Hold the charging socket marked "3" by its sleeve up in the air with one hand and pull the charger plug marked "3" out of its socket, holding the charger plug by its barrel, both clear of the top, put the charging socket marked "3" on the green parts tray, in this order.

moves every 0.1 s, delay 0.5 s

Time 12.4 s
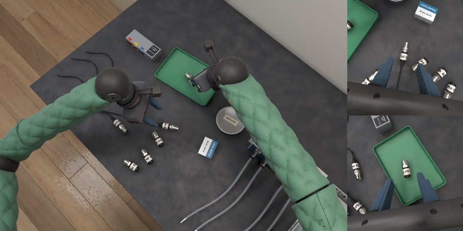C570 R515733366469586541580500560046e579678225 L482734333547588492476504403045e356752300

hold
R500498498
hold
hold
hold
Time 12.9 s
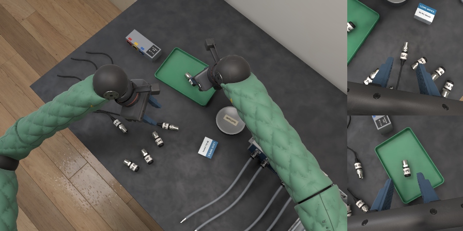C570 R516732366469586541580500560046e579677225 L482733333547588491476503403045e356751301

hold
hold
hold
hold
hold
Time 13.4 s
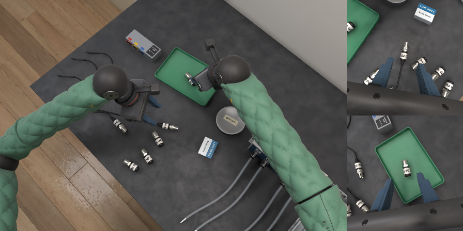C570 R515732366469586541580500560046e580677225 L482733333547588491476503403045e356751301

done
